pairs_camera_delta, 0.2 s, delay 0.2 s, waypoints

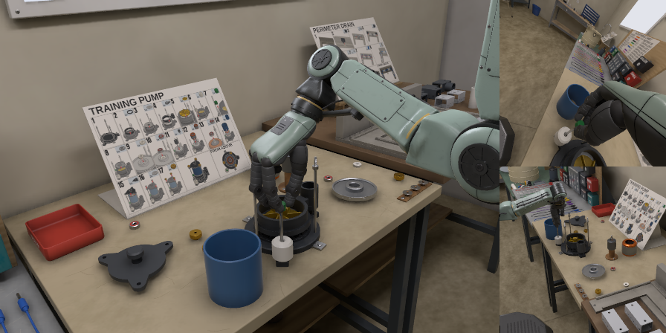R 60 65 770, 5 92 38, -90 21 -39, 8, tips 19 41 149, 31 67 150, 8 69 150, -14 52 67. Base. Camera 516, -6 -91 -40

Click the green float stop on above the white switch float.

position x=+1 y=+12 z=+6 rotation rx=+0.1 ry=+0.0 rz=+0.0 grip=-8 thumb thumb_x=+3 thumb_y=+13 thumb_z=-3 index index_x=-2 index_y=-8 index_z=-3 middle middle_x=+0 middle_y=-5 middle_z=-2 ring ring_x=+0 ring_y=+0 ring_z=+0 | base forward=-1 left=+0 turn_left=+0.0
